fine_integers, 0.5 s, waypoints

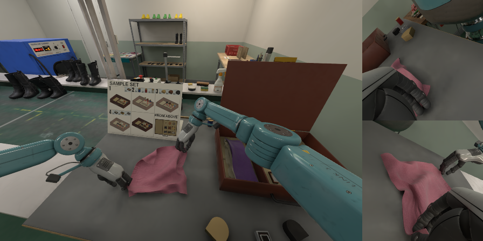R 544 -22 26, 0 0 -100, -56 83 0, 0, tips 16 43 122, 21 56 124, 4 59 124. L 377 237 17, 0 0 -100, 18 98 0, 24, tips 15 -27 124, 21 -67 126, 4 -66 126. Base. Head 0 37. Camera 161 0 490, 80 0 -60, 0 -100 0
54429,-2222,2588,9131,-30036,21,0,1635,4305,12217,2129,5622,12380,410,5855,12423,37734,23664,1741,-2802,-31280,-2,2415,1455,-2721,12447,2098,-6662,12569,386,-6609,12551,0,0,0,15,6486

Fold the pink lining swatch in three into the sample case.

54438,-2226,2585,9115,-30057,36,0,1632,5010,11954,2065,5161,12183,426,5628,12286,38109,24191,2578,-2554,-31298,5,2653,1515,-2570,12445,2098,-6762,12569,385,-6827,12551,0,1,0,29,6482
